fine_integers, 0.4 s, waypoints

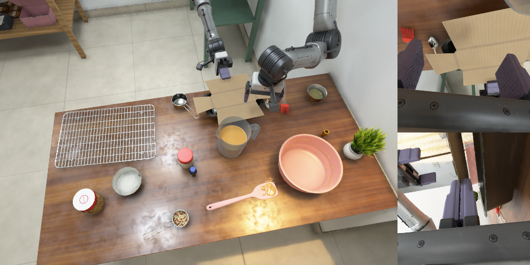R 338 -27 89, 93 35 -4, -4 -1 -100, 0. L 519 103 211, 0 0 -100, 0 -100 0, 94. Base. Camera 1028 -41 896, -45 -7 -89, -14 99 -1
33813,-2714,8950,-13908,9630,-9238,0,51859,10316,21136,31415,-3,2,9400,0,0,0

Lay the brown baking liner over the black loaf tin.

33192,-2644,6763,-13856,9760,-9343,20,51836,10323,21127,31416,-2,-2,9400,-21,-9,0
